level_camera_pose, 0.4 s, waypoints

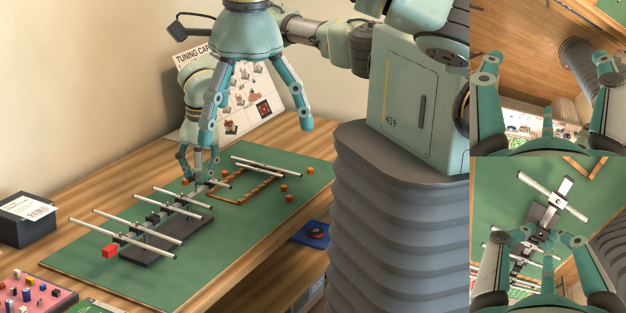R -75 778 1656, 0 100 1, 84 0 -54, 16, tips 0 -30 148, 7 5 147, -7 5 147. L 16 371 975, 0 100 0, -38 0 92, 142, tips 0 82 147, 71 -41 147, -71 -41 147. Base. Camera 906, 0 40 92, 100 -1 0
R481695664500600501584500446016t500500500i500500500m500500500 L504593494500600500462500592142t500500500i500500500m500500500 B500500500

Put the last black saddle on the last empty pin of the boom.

R481698664500600501584500446001t500512496i496493496m504492496
